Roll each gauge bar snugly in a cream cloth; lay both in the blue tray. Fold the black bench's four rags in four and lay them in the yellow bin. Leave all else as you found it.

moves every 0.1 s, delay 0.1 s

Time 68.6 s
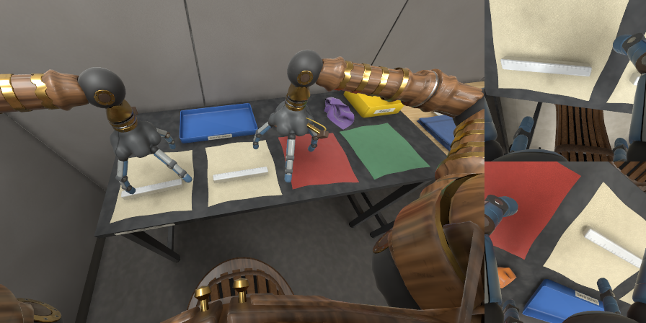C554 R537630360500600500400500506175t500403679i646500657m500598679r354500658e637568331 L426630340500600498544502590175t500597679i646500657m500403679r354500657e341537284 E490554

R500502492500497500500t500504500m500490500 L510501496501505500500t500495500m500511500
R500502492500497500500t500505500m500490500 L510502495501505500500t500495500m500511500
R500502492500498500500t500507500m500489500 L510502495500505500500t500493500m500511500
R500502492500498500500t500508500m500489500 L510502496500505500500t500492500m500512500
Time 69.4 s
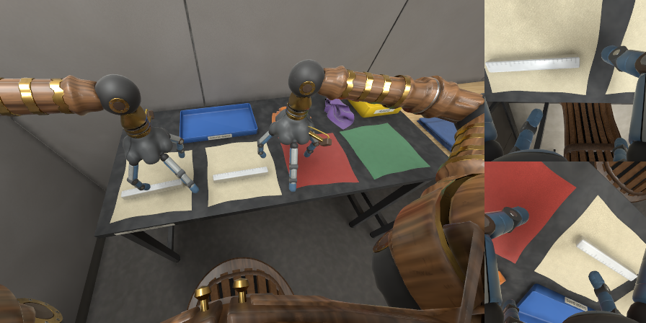C554 R537633353500600500400500498132t500420679i646500657m500572679r354500658e638570330 L435632336500600499558501582129t500579679i646500657m500431679r354500657e344538290 E490554

R500502492500497500500t500508500m500488500 L510501496500505500500t500492500m500512500
R500502491500497500500t500508500m500488500 L510501496501505500500t500491500m500512500
R500502491500498500500t500510500m500487500 L510502495501505500500t500489500m500512500
R500502491500498500500t500511500m500487500 L510502495500505500500t500488500m500513500
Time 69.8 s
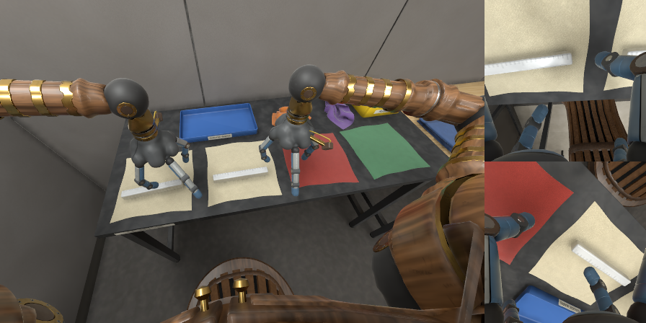C554 R537634350500600500400500494108t500430679i646500657m500558679r354500658e639571329 L439633335499600499564501577104t500568679i646500657m500445679r354500657e346539293 E490554

R500502492500497500500t500512499m500487499 L509501495500505500500t500488500m500513500
R500503492500497500500t500513499m500487499 L509501496500505500500t500487500m500513500
R500503492500497500500t500512500m500487500 L510502496500505499500t500487500m500513500
R499503492500497500500t500511500m500488500 L510502495500505499500t500487500m500511500
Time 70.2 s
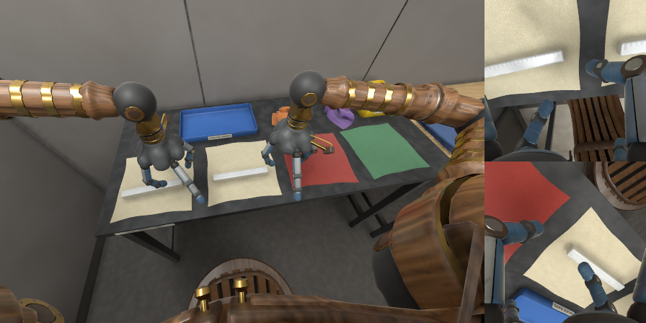C554 R537635346500600500401500489073t500448679i646500657m500540679r354500658e639573328 L444634333500600499570501571068t500550679i646500657m500463679r354500657e349540298 E490554

R499503492500497500500t500511500m500490500e501499500 L510502495500505500500t500487499m500506499
R499503492500497500500t500512500m500494500 L510502495501505500500t500487499m500504499
R498503493500497500500t500512500m500496500 L510501495501505500500t500493499
R498504493500497500500t500512500 L510501495500505500500t500495497i498500502m500512495r502500502
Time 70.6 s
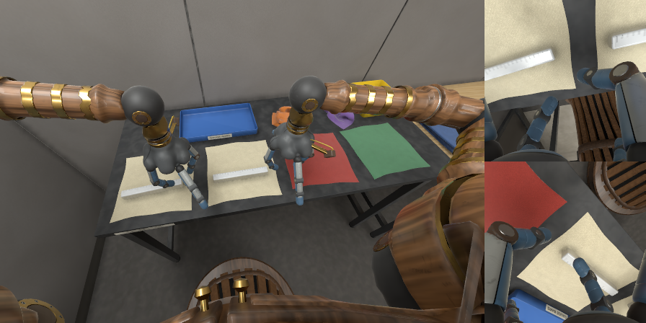C554 R537637344500600500401500485051t500461679i646500657m500531679r354500658e639572328 L448634332500600500575500566047t500536679i646500657m500469679r354500657e351540301 E490554

R498504493500498500500t500503498i499500501m500493497r501500501 L509502496500505500500t500499500i501500500m500501500r499500500
R498504493500498500500t500508495i495500504m500484492r504500503 L509503496500505499500t500498501m500498501
R497504493t500501500i499500500m500498499r500499500 L509503496500505499500t500499502
R497504493500499500500t500507499i497500502m500495498r501500501 L509503496500505500500t500497501
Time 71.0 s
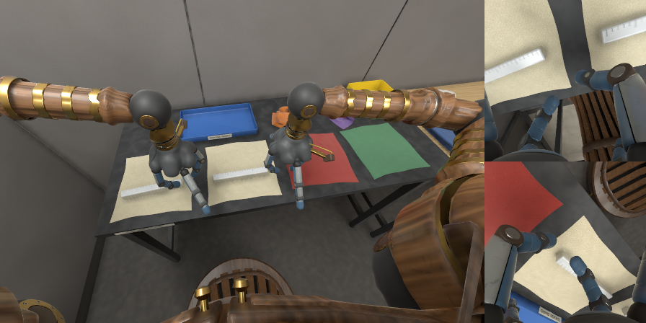C554 R536639341500600500402500481030t500471676i643500660m500521674r357500660e639573328 L452636330500600500580500560042t500533678i647500657m500472678r353500657e354541304 E490554

R497504494500499500500t500510497i493500505m500491495r506500505 L510503496500505500500t500494497i498500502m500510496r502500502
R497505494500498500500t500512495m500486493 L510503495500505500500t500487493i494500505m500520490r506500505
R497505494t500494503i504500497m500511505r497500497 L509503495501505500500t500500501i499500500m500498501r501500500
R497505494500499500500i507500495 L509504496501505499500i502500498r498500498
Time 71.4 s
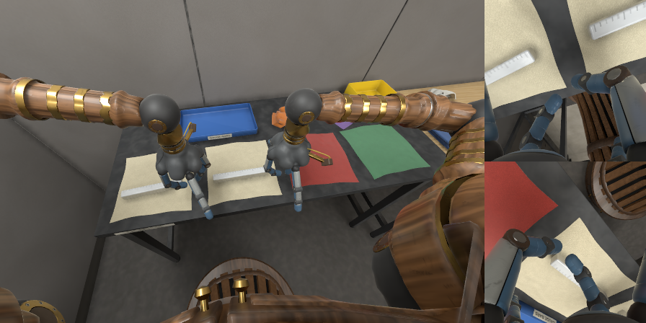C554 R535641339500600500402500479011t500481673i637500664m500512670r361500664e638575329 L456637328499600500585501553020t500523674i643500660m500483673r357500660e357542309 E490554

R496505495500499500500t500491505i507500495 L509505496500504499500i504500497r496500497
R496505495500498500500i503500497 L509506496500504500500t500502501
R496505495i501500499 L510506496500504500500
R496505495 L511506496500503500500
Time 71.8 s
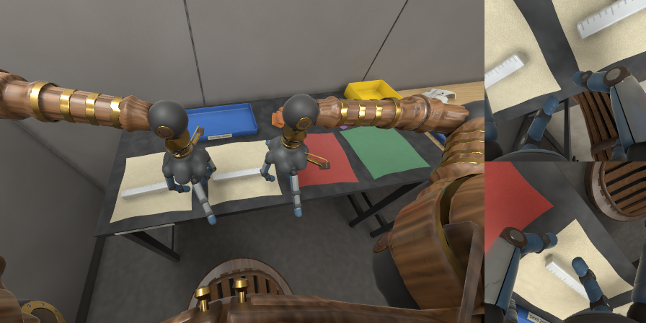C554 R533644337500600500403500477039t500470679i645500659m500529679r354500658e637577330 L461640327500600500588500547039t500530679i646500657m500471679r354500657e360544312 E490554

R497505495501499500500i504500496 L510506496500503500500
R497505495501498500500i504500496 L509507496500504500500
R496505495 L509508496500503500500
R496505496500499500500i504500496 L509508496500503500500
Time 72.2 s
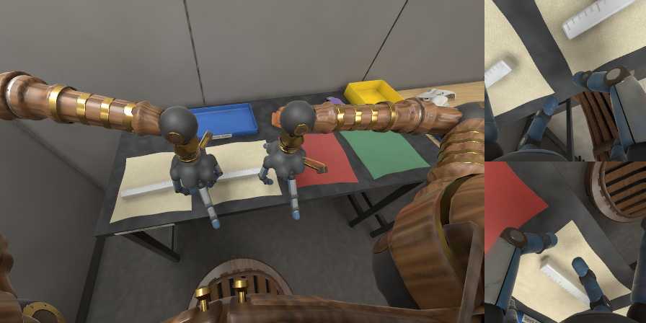C554 R532646335500600500403500476039t500470679i643500660m500529679r354500657e635579331 L465643326500600500590501543039t500530679i646500657m500471679r355500658e365546317 E490554

R496505496 L509507496501504499500
R496506495500499500500 L508508496501503499500
R495506495500498500500 L508508496500503500500
R495505496 L509508497500503500500
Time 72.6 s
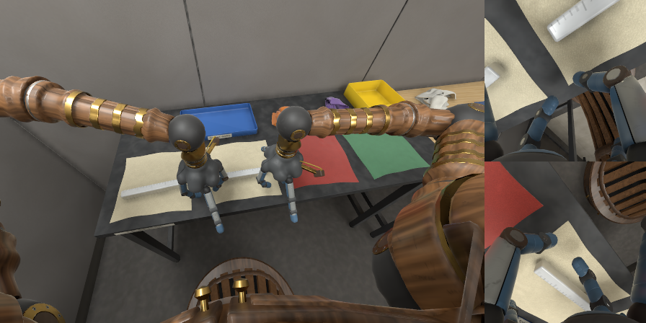C554 R530650334500600500404500473039t500470679i643500660m500529679r354500657e633581333 L470647324500600500593500538039t500530679i646500657m500471679r355500658e370550322 E490554

R496505496500499501500 L509508497500503500500
R496505495 L508508496500504500500
R496505495500499500500 L508508496500504500500
R496505496 L508507496500503500500
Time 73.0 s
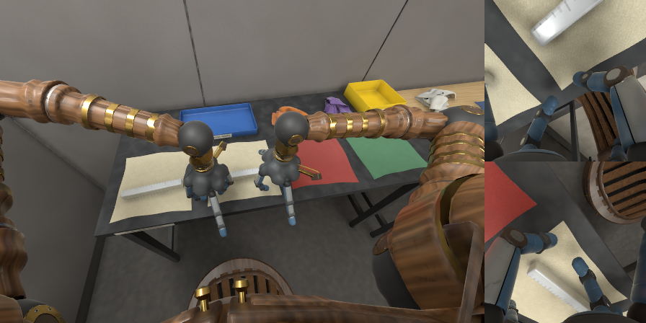C554 R528652332500600500404500472039t500470679i643500660m500529679r354500657e633583333 L473651323500600500594500533039t500530679i646500657m500471679r355500658e373552324 E490554

R497504497500499500500 L507506497500502499500
R498502497500499500500 L505504498501502499500
R498501497500499500500 L503503498
R498501497
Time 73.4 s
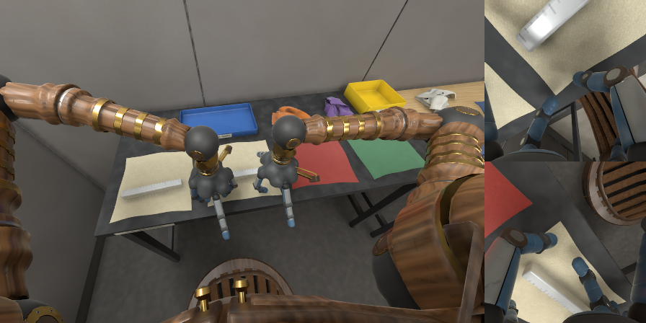C554 R527654331500600500404500471039t500470679i643500660m500529679r354500657e631584334 L476654323500600500596500530039t500530679i646500657m500471679r355500658e377555327 E490554

L500500498500500500500
hold
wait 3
L499500499
R498499499 L498500499
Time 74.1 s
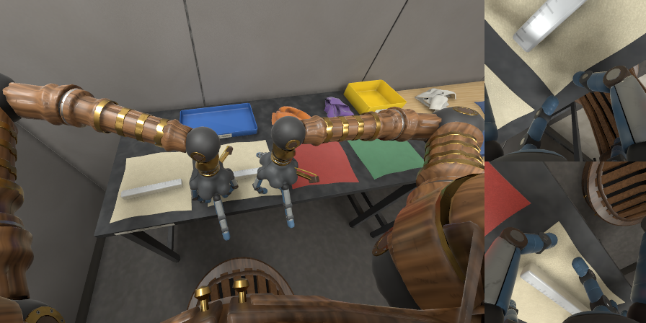C554 R527654331500600500404500471039t500470679i643500660m500529679r354500657e631585334 L477654323500600500596500530039t500530679i646500657m500471679r355500658e377555327 E490554

L498500499
hold
hold
hold
R499501499500502500500 L499501499
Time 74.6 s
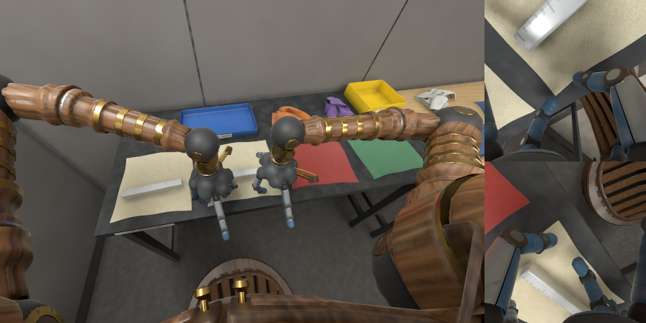C554 R527654331500600500404500471039t500470679i643500660m500529679r354500657e631585335 L476654323500600500596500530039t500530679i646500657m500471679r355500658e376555327 E490554

R499502499500504500500 L499502499
R500503499500506500500 L500504499
R501505498501508500500 L501505499
R501506498501509500500 L501505499
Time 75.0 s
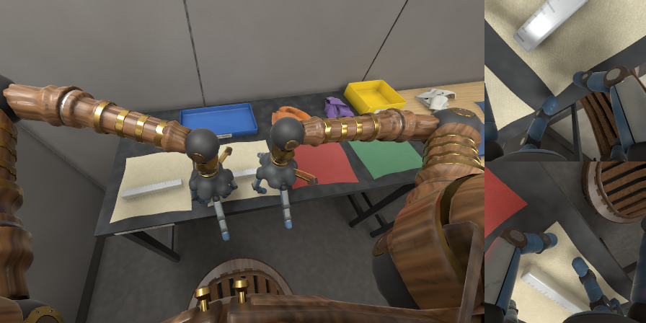C554 R527655331500600500403500476039t500470679i643500660m500529679r354500657e631586334 L476655323500600500595500530039t500530679i646500657m500471679r355500658e377556327 E490554

R500505498500509500500 L500505500
R500504499500508500500 L500505500
R500504499500506500500 L500504499
R500503498500504499500 L500503499
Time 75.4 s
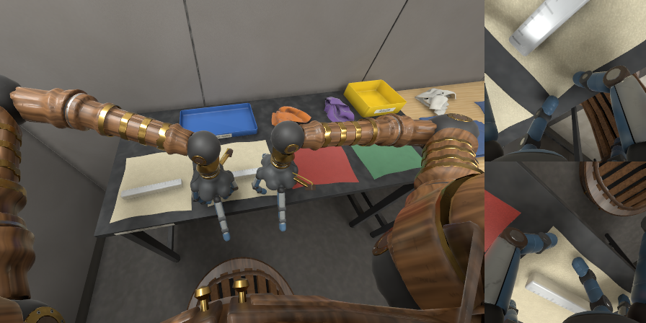C554 R527658331500600500400500490039t500470679i643500660m500529679r354500657e631590332 L477658323500600500596500530039t500530679i646500657m500471679r355500658e377558328 E490554

R500501498500503499500 L500502499
R499500499500502500500
hold
hold
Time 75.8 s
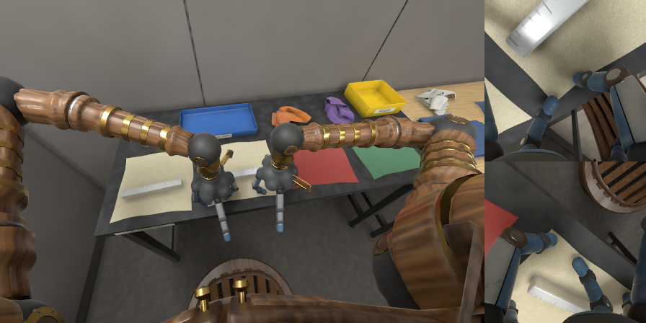C554 R527659331500600500400500494039t500470679i643500660m500529679r354500657e631590333 L477659323500600500595500530039t500530679i646500657m500471679r355500658e377558328 E490554

hold
R499500499 L499500499
L500501499
R500501499
L499500499
L499500499
